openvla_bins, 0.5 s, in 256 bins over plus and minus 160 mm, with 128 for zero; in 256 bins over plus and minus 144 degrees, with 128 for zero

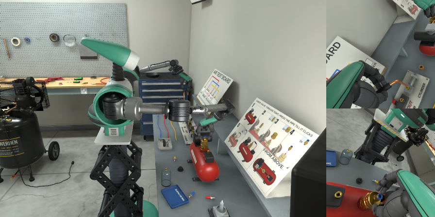R 238 164 1191, -1 93 37, -96 -11 26, 29, tips 15 24 125, 24 69 125, 7 69 125, -10 40 66, -21 39 59. L 169 -132 1543, 0 93 37, -89 -16 42, 8, tips 16 -35 124, 24 -58 125, 6 -58 125, -10 -43 56, -22 -42 51. Base. Camera 818, 0 -93 -37

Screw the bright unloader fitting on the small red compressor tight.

126 112 106 128 111 121 127 128 121 128 128 135 128 128 135 128 128 128 128 128 128 128 133 143 97 128 124 127 0 128 128 128 128 128 128 128 128 128 128 128 128 128 128 128 128 128 128
